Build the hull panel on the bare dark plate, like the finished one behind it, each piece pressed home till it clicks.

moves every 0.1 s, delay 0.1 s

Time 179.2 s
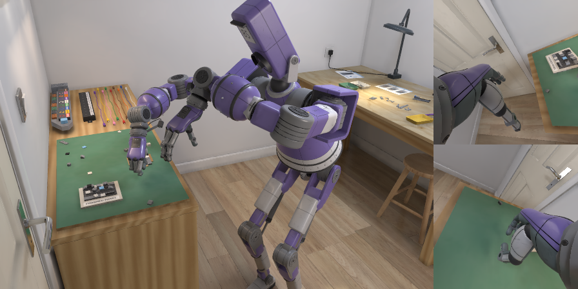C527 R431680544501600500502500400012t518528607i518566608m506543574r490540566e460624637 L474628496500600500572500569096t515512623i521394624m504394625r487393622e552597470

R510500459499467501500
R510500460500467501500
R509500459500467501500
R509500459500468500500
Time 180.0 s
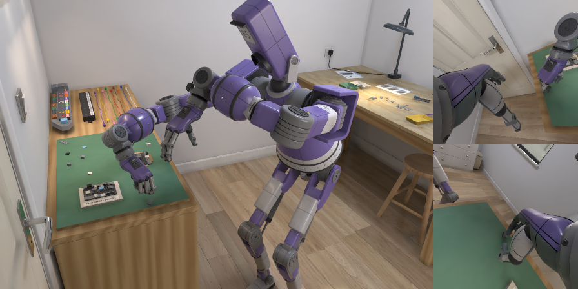C527 R439680511501600500581499441012t518528607i518566608m506543574r490540566e454631588 L474628496500600500572500569096t515512623i521394624m504394625r487393622e552598470

R504503483500486501500
R502503491500493501500
R500501497501497500500
hold
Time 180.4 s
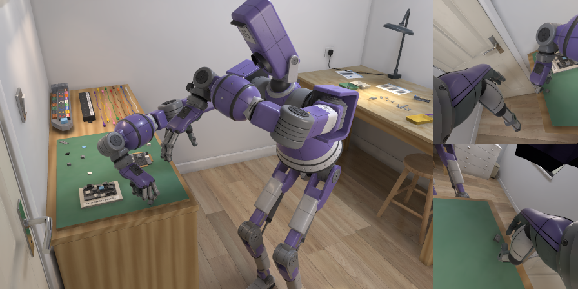C527 R441681505500600500590500456012t518528607i518566608m506543574r490540566e459629571 L474628496500600500572500569096t515512623i521394624m504394625r487393622e552598470

R500500500500500500500
hold
hold
hold
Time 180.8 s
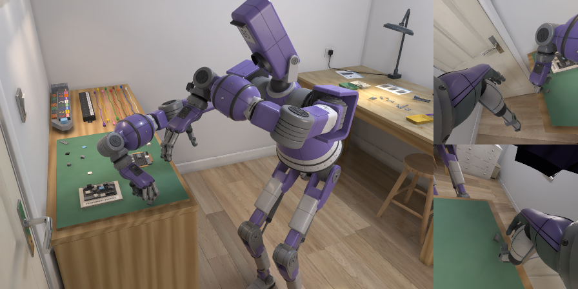C527 R441681505500600500590499457012t518528607i518566608m506543574r490540566e460629570 L474628496500600500572500569096t515512623i521394624m504394625r487393622e552598470

hold
R506506504500498500500
R512511508500496501500
R510512507e495506514
R504510502500499500500
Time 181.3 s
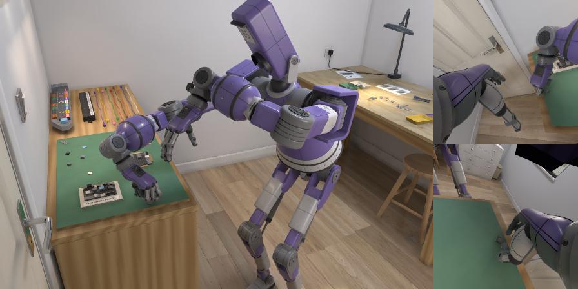C527 R443684506500600500591500459012t518528607i518566608m506543574r490540566e459631573 L474628496500600500572500569096t515512623i521394624m504394625r487393622e552598470

R501507500
R501505499
R500502500
hold
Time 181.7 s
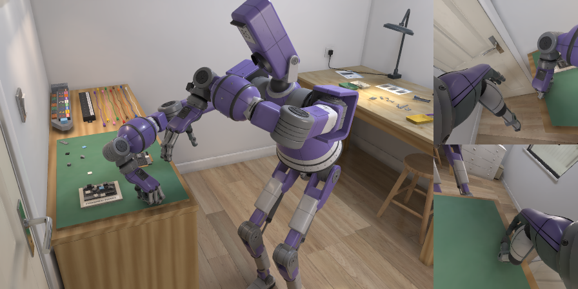C527 R444687507500600500592500460012t518528607i518566608m506543574r490540566e458632574 L474628496500600500572500569096t515512623i521394624m504394625r487393622e552598470

hold
Rt500505500i500495500
hold
Ri501495500
Ri501494500
